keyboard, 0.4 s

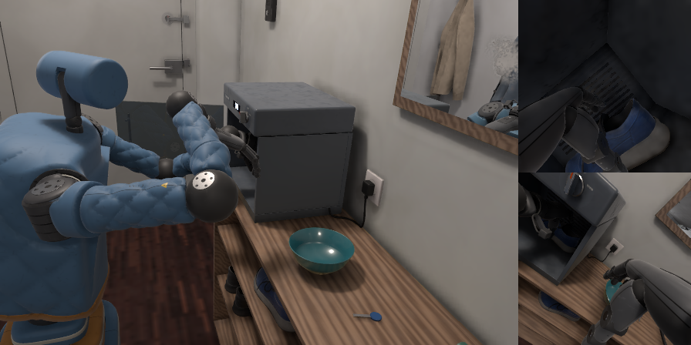R -52 408 957, 10 99 3, 95 -10 30, 96, tips 17 -13 122, 29 106 123, 6 107 125, -18 107 121. L 116 503 1265, 55 83 13, -81 56 -18, 96, tips 17 13 122, 29 -105 124, 6 -107 125, -18 -107 121. Camera 1429, 2 39 92, 100 -5 0

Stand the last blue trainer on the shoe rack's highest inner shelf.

L> d4 w3
